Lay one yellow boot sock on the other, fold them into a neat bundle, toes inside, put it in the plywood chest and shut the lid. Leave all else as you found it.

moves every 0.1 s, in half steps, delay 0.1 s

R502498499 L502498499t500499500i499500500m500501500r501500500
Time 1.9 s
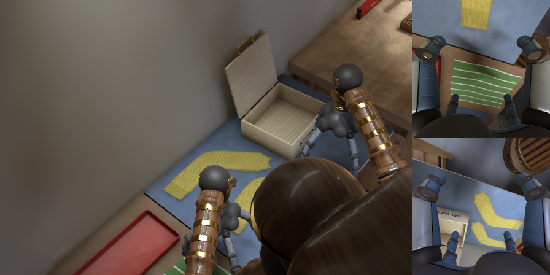C548 R580810516500600500407500464195t500390679i609500679m500609679r391500679e616774423 L489836453500600500593500536196t500610679i610500679m500390679r390500679e477770349

Rt500506500i494500500m500494500r506500500 L507494505500510500500t500494500i494500500m500506500r506500500
Rt500512500i489500500m500489500r511500500 L513486518500526500500t500488500i488500500m500512500r512500500
Rt500511500i489500500m500489500r511500500 L519480529500540500500t500489500i488500500m500512500r512500500
Rt500509500i489500500m500489500r511500500 L522476536500548500500t500491500i489500500m500511500r511500500e459470552
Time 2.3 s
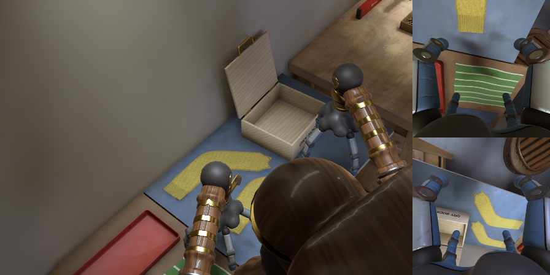C548 R580810516500600500407500464179t500401679i599500679m500599679r401500679e616774424 L491834457500600500598500518178t500599679i599500679m500401679r401500679e473768354

Rt500506500i489500500m500489500r511500500 L524472539500552500500t500494500i489500500m500511500r511500500e457466557
Rt500505500i489500500m500489500r511500500 L524472539502552499500t500495500i489500500m500511500r511500500e460466558
Rt500505500i489500500m500489500r511500500 L523472538502552499500t500495500i489500500m500511500r511500500e464466558
R503498496t500507500i489500500m500489500r511500500 L523472538502552499500t500493500i489500500m500511500r511500500e469464558
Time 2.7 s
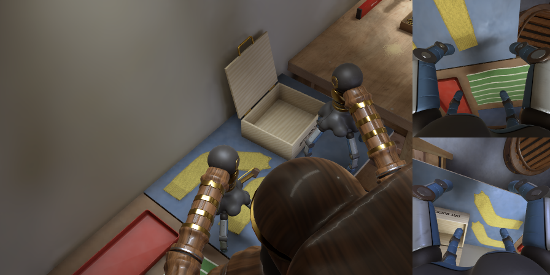C548 R580810516500600500407500464161t500407679i588500679m500588679r412500679e616774423 L496829465500600500599500483160t500592679i588500679m500412679r412500679e466762364

Rt500508500i489500500m500489500r511500500 L523472538502550499500t500492500i489500500m500511500r511500500e474462560
Rt500508500i489500500m500489500r511500500 L523474538500550500500t500491500i489500500m500511500r512500500e477460561
Rt500508500i489500500m500489500r511500500 L526474538500552500500t500491500i488500500m500512500r512500500e481460561
Rt500509500i489500500m500489500r511500500 L524474539502552499500t500491500i488500500m500512500r512500500e485460559
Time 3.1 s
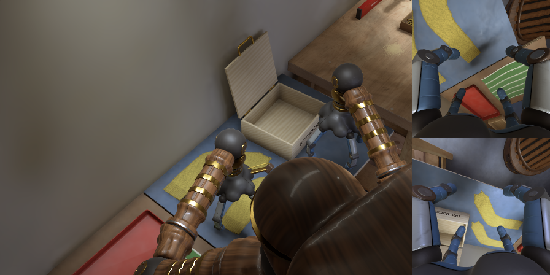C548 R580810515500600500407500464136t500418679i574500679m500574679r426500679e616774423 L501823475499600500581500441135t500581679i573500679m500427679r427500679e459752380

Rt500509500i488500500m500488500r512500500 L523472538502552499500t500491500i488500500m500512500r512500500e487460558
Rt500509500i488500500m500488500r512500500 L523472538500550500500t500491500i488500500m500512500r512500500e489460559
Rt500509500i488500500m500488500r512500500 L523472538500550500500t500491500i488500500m500512500r512500500e494460559
Rt500511500i487500500m500487500r513500500 L523472538502552499500t500489500i488500500m500512500r512500500e497458557
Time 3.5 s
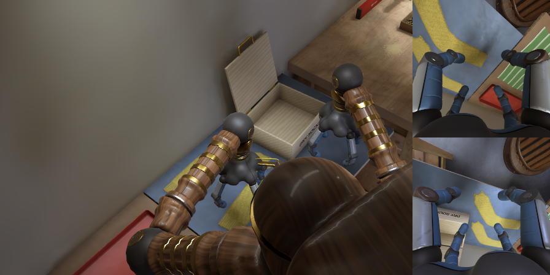C548 R580810516500600500407500464111t500429679i560500679m500560679r440500679e616774423 L506817484499600500551500414110t500570679i559500679m500441679r441500679e456743393

Rt500512500i487500500m500487500r513500500 L523474538502552499500t500488500i487500500m500513500r513500500e501458555
Rt500512500i487500500m500487500r513500500 L523474538500550500500t500488500i487500500m500513500r513500500e505460555
Rt500513500i487500500m500487500r513500500 L523474538500550500500t500487500i487500500m500513500r513500500e507460555
Rt500513500i487500500m500487500r513500500 L524472539502552499500t500487500i487500500m500513500r513500500
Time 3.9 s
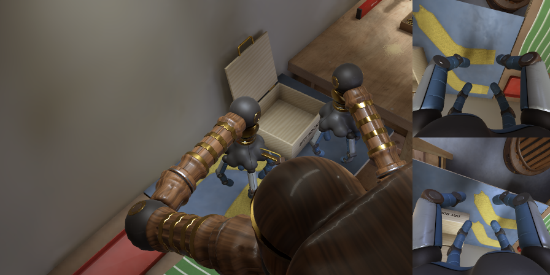C548 R581810516500600500407500464085t500442679i547500679m500547679r453500679e616774423 L510812492499600500518500402084t500557679i546500679m500454679r454500679e457736401

Rt500513499i487500499m500487499r513500499 L524472539502552499500t500487500i487500500m500513500r513500500
Rt500513499i487500499m500487499r513500499 L523474538500552500500t500487500i487500500m500513500r512500500
Rt500513500i494500500m500494500r506500500 L522476534500548500500t500487499i494500499m500506499r506500499
Rt500512500i495500500m500495500r505500500 L517478529500540500500t500487499i495500499m500505499r505500499e513466540
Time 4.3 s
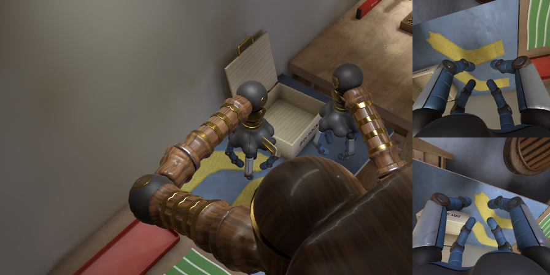C548 R581810516500600500407500464051t500460679i531500679m500531679r469500679e616774423 L516806502500600500474500404049t500539679i530500679m500470679r470500679e460726414

Rt500512500i497500500m500497500r503500500 L513484518500526500500t500499499i496500499m500504499r503500499
Rt500502499i493500498m500493498r507500498 L505492506502510499500t500496498i488500496m500512496r512500496
Rt500507496i484500493m500484493r516500493 Lt500498500i499500500m500501500r501500500
Rt500501500i499500500m500499500r501500500 Lt500497501
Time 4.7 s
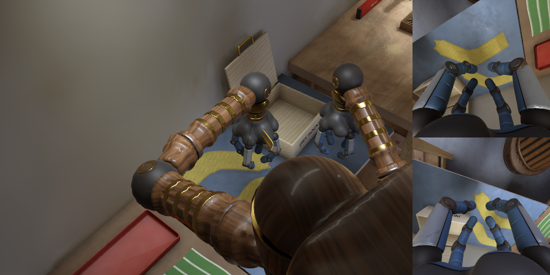C548 R581810516500600500407500464035t500469678i524500677m500524677r476500677e616774423 L518804504500600500462500407035t500532677i523500677m500477677r477500677e460723417

Rt500506499i495500498m500495498r505500498 Lt500498501
Rt500509497i492500496m500492496r508500496 L501498497t500496501
Rt500500501i505500502m500505502r495500502 Lt500495497i492500496m500508496r508500496
R504498498 L502496495t500498500i501500500m500499500r499500500
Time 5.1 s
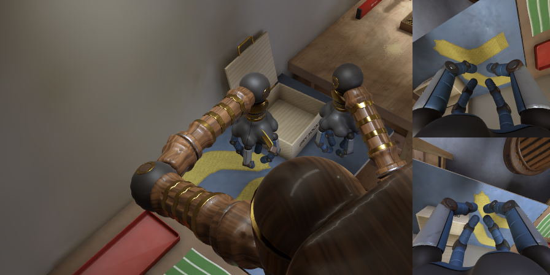C548 R581810516500600500407500464020t500478675i517500674m500517674r483500674e616774423 L517804504500600500463500407035t500528678i526500678m500474678r474500678e460723417

Ri511500505m500511505r489500505
Ri505500502m500505502r495500502
hold
Li501500501
Lr500500501
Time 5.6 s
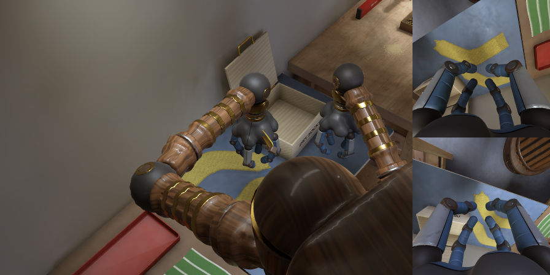C548 R581810516500600500407500464035t500472679i527500679m500527679r473500679e616774423 L517804504500600500463500407036t500528679i528500679m500472678r472500679e460723417

hold
R499496498
R496492502501500502500
R496488504504500503500
R496486504e502496513
R492484506504502503500e504496516
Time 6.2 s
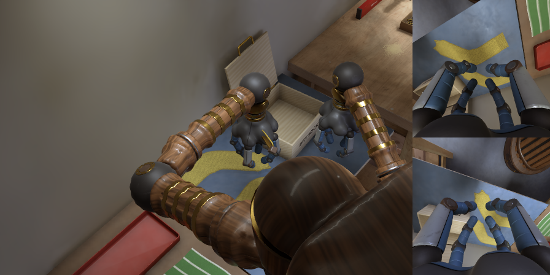C548 R580808517499600501407500464035t500472679i527500679m500527679r473500679e617774424 L517804504500600500463500407036t500528679i528500679m500472678r472500679e460723417

R492482511504502504500e504494516
R491480509504500504500e503494519
R489476510504500504500e504494521
R490474512504502504500e505492522
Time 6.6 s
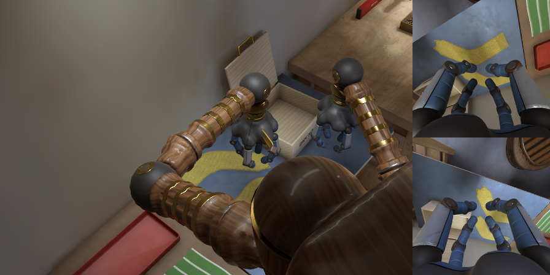C548 R577804519497600504406498465035t500472679i527500679m500527679r473500679e618773427 L517804504500600500463500407036t500528679i528500679m500472678r472500679e460723417

R488472513504502504500e506490521
R488470513507502505500e507492523
R488470513507502505500e510492524
R488470513505500506500e511492526
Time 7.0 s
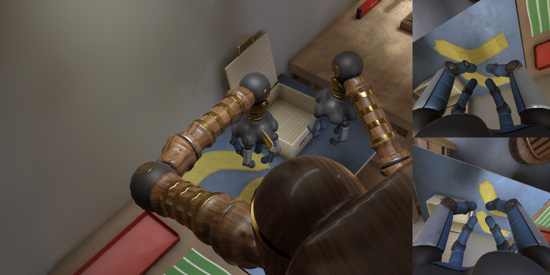C548 R574798523493599509406497466035t500472679i527500679m500527679r473500679e620772431 L517804504500600500463500407036t500528679i528500679m500472678r472500679e460723417

R487468511505500506500e513490527
R491468509506502504500e515490526
R492468511506502504500e518490527
R493470508505502506500e521490528
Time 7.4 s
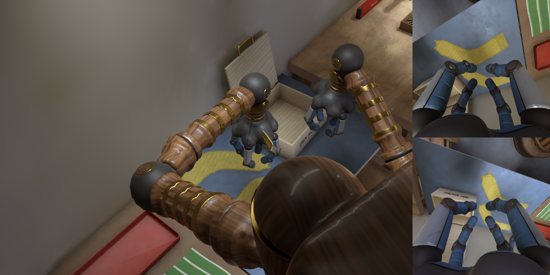C548 R572792526490599513406495467035t500472679i527500679m500527679r473500679e624770435 L517804504500600500463500407036t500528679i528500679m500472678r472500679e460723417

R494472505504502504500e522490527
R497472504504500504500e524490526
R499474503504500504500e527490527
R501478502504502503500e530490525
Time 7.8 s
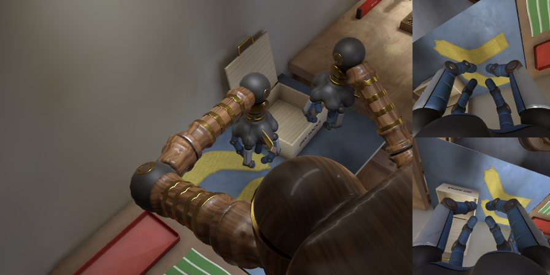C548 R570785527487598517406494468035t500472679i527500679m500527679r473500679e630769440 L518804504500600500463500407036t500528679i528500679m500472678r472500679e460723417

R504482498503502501500e532490524
R504486496503502501500e534490523
R507490492503502501500e537490520
R511494490e538490519
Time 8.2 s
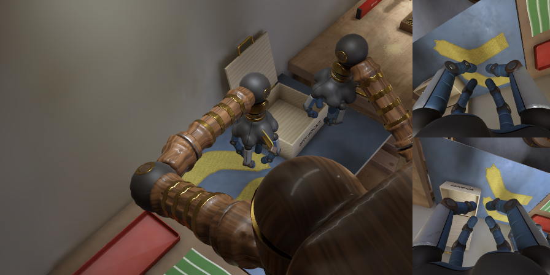C548 R571782527487597520405494469035t500472679i527500679m500527679r473500679e637767444 L518804504500600500463500407036t500528679i528500679m500472678r472500679e460723417

R512496487500502500500e538488519
R514500484e539488516
R517506480497502499500e540490513
R519510479495502498500e540490513
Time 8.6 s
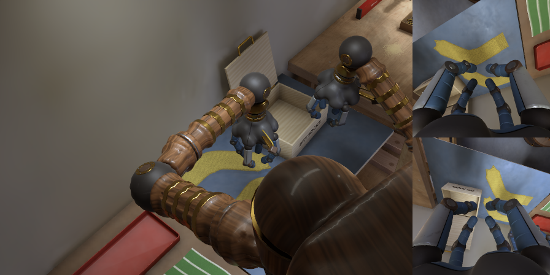C548 R573782525488597521405495471035t500472679i527500679m500527679r473500679e647766445 L518804504500600500463500407036t500528679i528500679m500472678r472500679e460723417

R518512478495502498500e540488513
R521516474496502497500e540490509
R523520470494502496500e541490506
R523520470494502496500e539488507 L501498497
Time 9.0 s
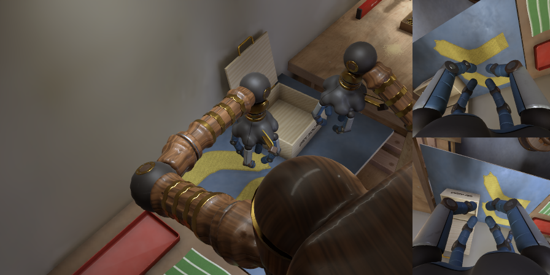C548 R578786520490598518404496473035t500472679i527500679m500527679r473500679e656765446 L518804504500600500463500407036t500528679i528500679m500472678r472500679e460723417

R525522470494502496500e538490505
R526524467492502497500e537492502
R526524467491504496500e534490501
R525524465491504496500e532488502
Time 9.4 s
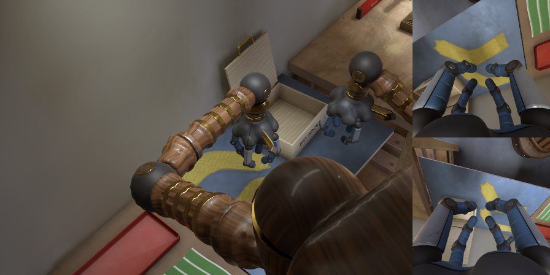C548 R583791513493599514403497475035t500472679i527500679m500527679r473500679e665764444 L518804504500600500463500407036t500528679i528500679m500472678r472500679e460723417

R523524466491502496500e531490500
R523522466492502497500e529492499
R523522466492502497500e526494498
R521520467491502496500e524494499
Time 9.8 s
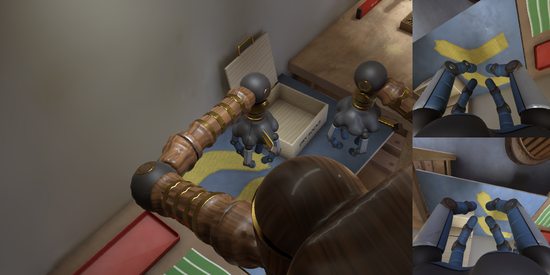C548 R589797505496600508403498477035t500472679i527500679m500527679r473500679e672763442 L518804504500600500463500407036t500528679i528500679m500472678r472500679e460723417

R519518470492504497500e520492499
R517516471494502496500e517494498
R516514474494502496500e515496499
R513512478495502498500e513496500
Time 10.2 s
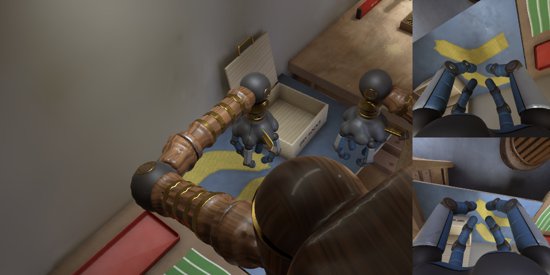C548 R593801500498600504402499479035t500472679i527500679m500527679r473500679e676762441 L518804504500600500463500407036t500528679i528500679m500472678r472500679e460723417

R511510481495502498500e510496502
R508508485e505496502
R505504488e504496503
R504502491
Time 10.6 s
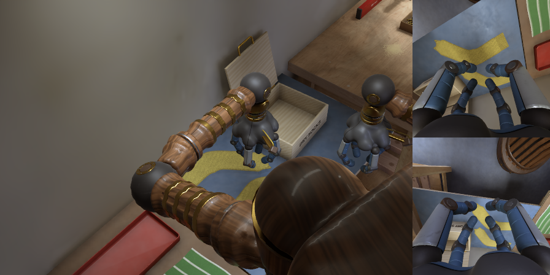C548 R595804496500600501402500480035t500472679i527500679m500527679r473500679e679762439 L518804504500600500463500407036t500528679i528500679m500472678r472500679e460723417

R502500495
hold
hold
hold
hold
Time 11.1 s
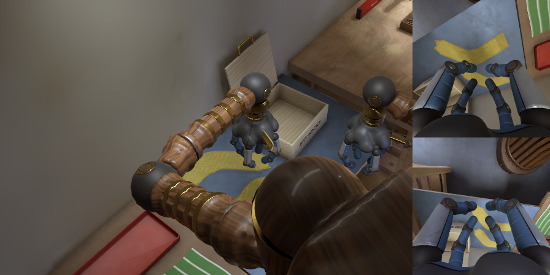C548 R596804495500600500402500480035t500472679i527500679m500527679r473500679e680762439 L518804504500600500463500407036t500528679i528500679m500472678r472500679e460723417

hold
R498498496
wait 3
B503496506
B511489517
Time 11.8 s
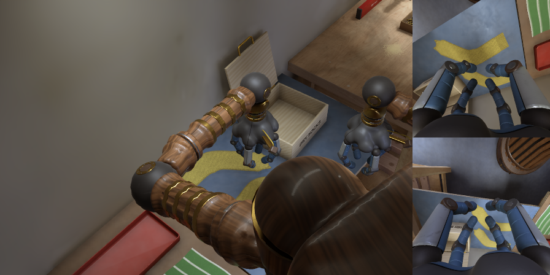C548 R595804495500600500402500480035t500472679i527500679m500527679r473500679e679762440 L518804504500600500463500407036t500528679i528500679m500472678r472500679e460723417

B520481531
B527473543
R504504507497500499500 B534467552
B539463559
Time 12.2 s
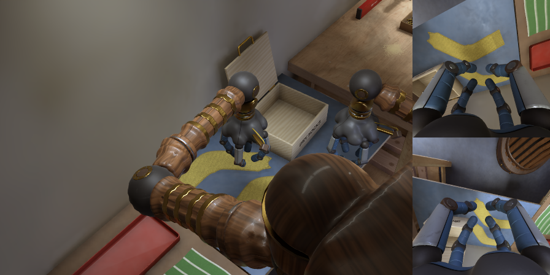C548 R584804507500600500405500470035t500472679i527500679m500527679r473500679e672761466 L506804507500600501473501404036t500528679i528500679m500472678r472500679e459723415

B542461564
R499496494 B541461565
B539463562
B536466556
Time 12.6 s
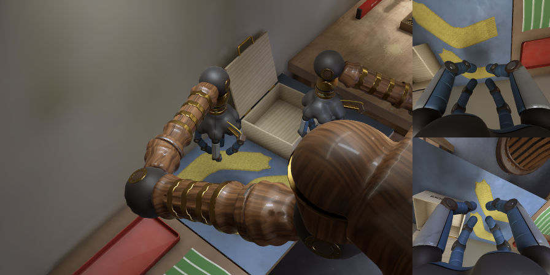C548 R562804527500600499412500452035t500472679i527500679m500527679r473500679e656762503 L485804513500600500492500400036t500528679i528500679m500472678r472500679e456723411

L500496491500500500500 B531471548
B523478537
L502498495 B514485524
B506493510
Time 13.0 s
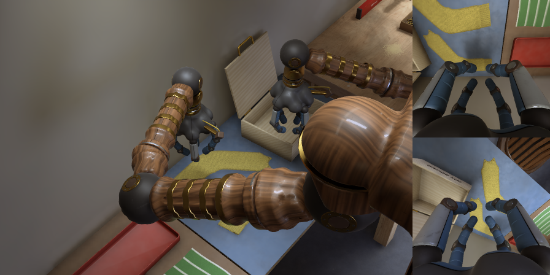C548 R545804537500600499419500441035t500472679i527500679m500527679r473500679e645762521 L471804513500600500505500400036t500528679i528500679m500472678r472500679e455723408

hold
hold
hold
hold
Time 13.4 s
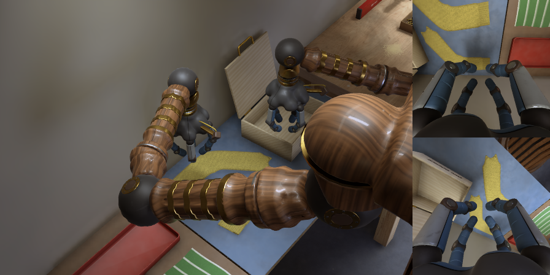C548 R544804537500600500420500440035t500472679i527500679m500527679r473500679e643762523 L470803511500600500507500400036t500528679i528500679m500472678r472500679e455723408

hold
hold
hold
hold
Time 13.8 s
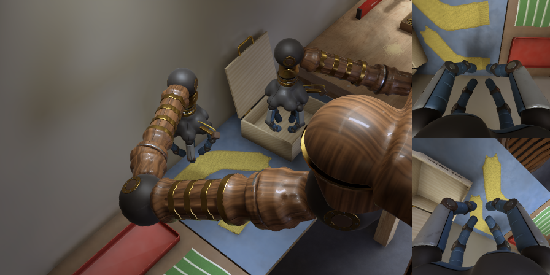C548 R543804538500600500420500440035t500472679i527500679m500527679r473500679e643762524 L469804512500600500507500400036t500528679i528500679m500472678r472500679e455723409

hold
hold
R499506498e493506504 L499506498e503508505
R500520500e493520504 L500522500e503522505
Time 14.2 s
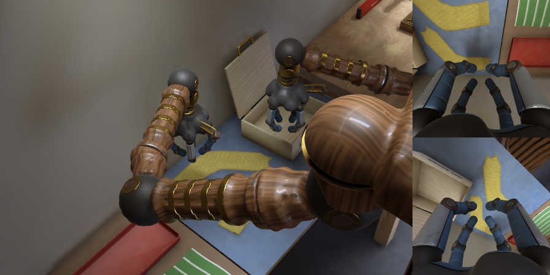C548 R543804538500600500420500440035t500472679i527500679m500527679r473500679e643762524 L470804512500600500507500400036t500528679i528500679m500472678r472500679e455724409

R501536497e496534504 L502536499e503536505
R501546497e496540502 L501546497e503544505
R501550497e497542499 L501550497e504546504
R501544497e496540502 L503542496e503542505
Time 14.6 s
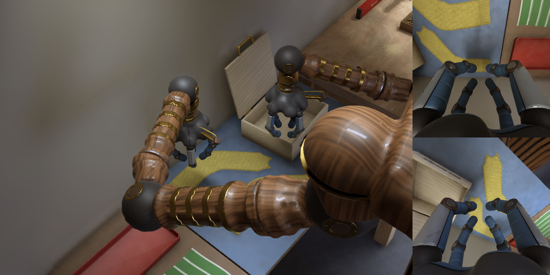C548 R543813538500600500420500440035t500472679i527500679m500527679r473500679e643771523 L469813512500600500507500400036t500528679i528500679m500472678r472500679e456733409

R503538496e496540504 L503538496e502540504
R503538496e495540503 L501540497e502542504
R501538497e495540503 L501540497e503540505
R499536498e494538505 L501536497e500538504
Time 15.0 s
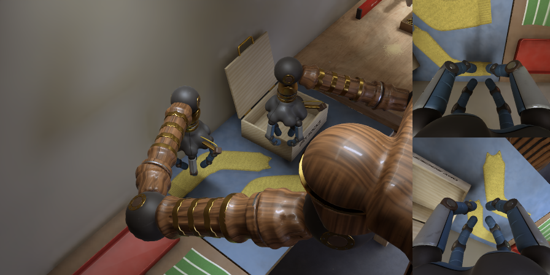C548 R543823538500600500420500440035t500472679i527500679m500527679r473500679e643780523 L470823512500600500507500400036t500528679i528500679m500472678r472500679e456742409

R501528497e493536508 L501528497e498536505
R501514497e495524507 L501514497e498522505
hold
hold
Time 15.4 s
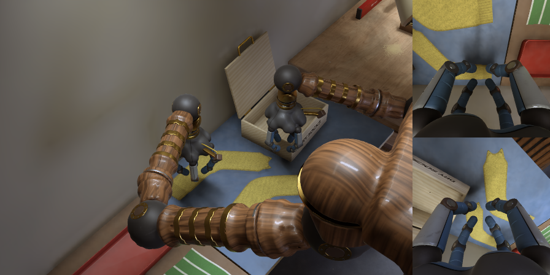C548 R543828538500600500420500440035t500472679i527500679m500527679r473500679e643786524 L470828512500600500507500400036t500528679i528500679m500472678r472500679e455747409

hold
hold
R487516504500510500500e488492515 L487516504
R471534513500520500500e480482528 L474532511
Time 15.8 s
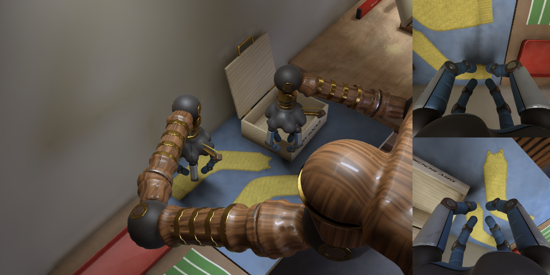C548 R543828538500600500420500441035t500472679i527500679m500527679r473500679e642785525 L469828512500600500507500400036t500528679i528500679m500472678r472500679e456747409

R462544517500526500500e473476536 L468544516
R456548520500530500500e465484524 L462548519500498500500
R454550519501530502500e457500504 L462550519
R454548519501530502500 L463550516
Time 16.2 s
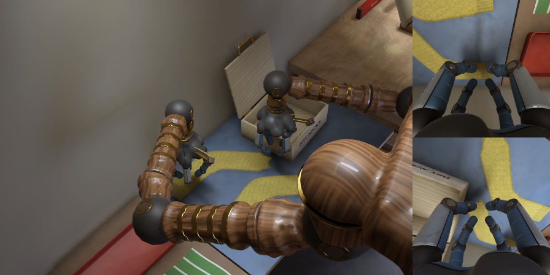C548 R535837542501600499410500456035t500472679i527500679m500527679r473500679e637782530 L463837516500600499507499400036t500528679i528500679m500472678r472500679e458748413

R455548518501532502500 L463550516503498501500
R457550517503530501500 L462550517
R464556513503524501500 L470554515
R476560510504518503500 L480558510
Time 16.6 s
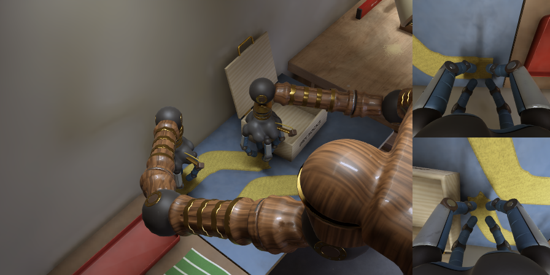C548 R524850547501600499402501480035t500472679i527500679m500527679r473500679e625784527 L453850521501600500508499400036t500528679i528500679m500472678r472500679e465751422

R488558504502510504500 L490556503
R497548499 L499546498
R501526497 L503526496
hold
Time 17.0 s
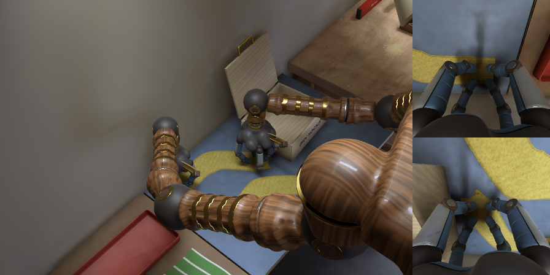C548 R521862548500600499401500486035t500472679i527500679m500527679r473500679e623786524 L451862522501600500508500400036t500528679i528500679m500472678r473500679e469755425

R503502496
hold
Lr499500500
Rt500500501r499500501 L501502497
Ri501500501m500501501 L501504497
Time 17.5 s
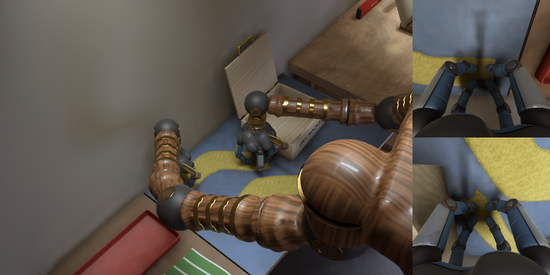C548 R521862548500600500401500486035t500472678i527500679m500527679r473500678e623786524 L451862522500600500508500400036t500528679i528500679m500472678r473500679e469755425

R501504497 Lt500500501
Rt500502500i498500500m500498500r502500500 Lt500498501i497500500m500502501r501500501
R498502496t500505500i495500500m500495500r505500500 L502504499t500496500i495500500m500504500r504500500
R496502497t500505500 L504504503t500495500m500504500
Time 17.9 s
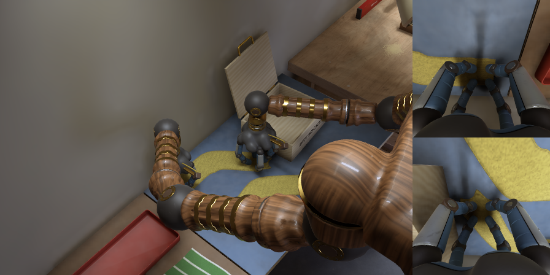C548 R521862548500600500401500486033t500474679i526500679m500527679r474500679e623786524 L451862522500600500508500400034t500526679i527500679m500473679r473500679e470755426

R495502498t500505500i495500500m500495500r505500500 L505504502t500495500i495500500m500505500r505500500
R496504497t500505500i495500500m500495500r505500500 L505502502t500496500i496500500m500504500r504500500
R496502497t500505500i495500500m500495500r505500500 L506502504t500496500i496500500m500504500r504500500
R495502498t500505500i495500500m500495500r504500500 L508502503t500496500i496500500m500505500r504500500
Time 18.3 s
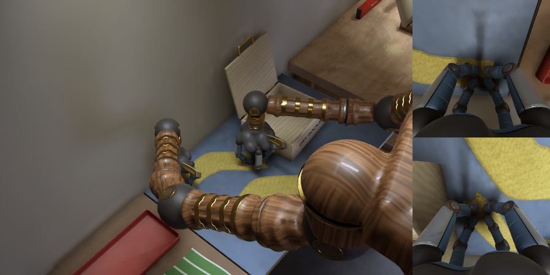C548 R520862548500600500401500486020t500481679i520500679m500520679r480500679e622785525 L452862523500600500508500400022t500520678i521500679m500478679r479500678e470755427

R495504498t500505500i495500500m500495500r505500500 L508502503t500496501i496500501r504500501
R496502497t500505500i495500500m500495500r504500500 L506502504t500496501i496500501m500504501r504500501
Rt500505500i495500500m500496500r504500500 Lt500496500i496500500m500504500r504500500
Rt500505500i495501500m500495500r505500500 Lt500495500i495499500m500505500r505500500
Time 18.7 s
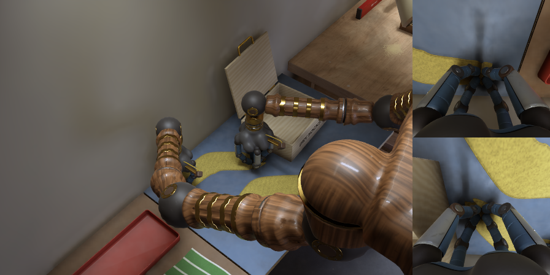C548 R519862548500600500401500486009t500486679i515499679m500515679r485500679e621785525 L453862524500600500508500400012t500515679i516501679m500483679r484500679e471755427

Rt500506500i499501500m500495500r505500500 Lt500495500i495499500m500505500r505500500
Rt500502499m500494499r506500499 Lt500499500i497500500m500505500r505500500
Rt500503498i497500498m500497498r503500498 Li499500499m500506499r506500499
Rt500508496i490500496m500491495r510499495 Lm500508499r507500499
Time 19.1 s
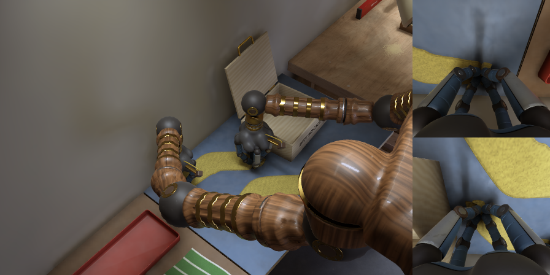C548 R519861548500600500401500486006t500488681i515500680m501514681r486500681e621785525 L453862524500600500508500400008t500513680i514500680m500486680r486500680e471754427

Rt500512494i484500493m499485492r515500492 Lm500508499r502500499
Rt500515493i481500490m499482490r519500490 Lt500495497i493500497m500507496r506499496
Rt500514492 Lt500490495i487499494m499512492r512499493
Rr518499489 Lt500486493i481499490m500517488r518499489
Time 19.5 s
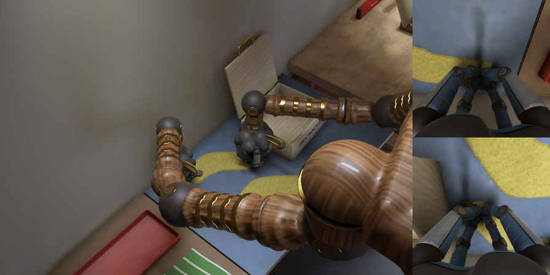C548 R519862548500600500401500486004t500489680i513501680m501513680r486501680e621785525 L452862524500600500508500400006t500514680i515501680m500489681r487501680e470754427

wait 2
Rm498482490
R503492496 L504492496
R507464496 L510464493
R513434496 L516434492
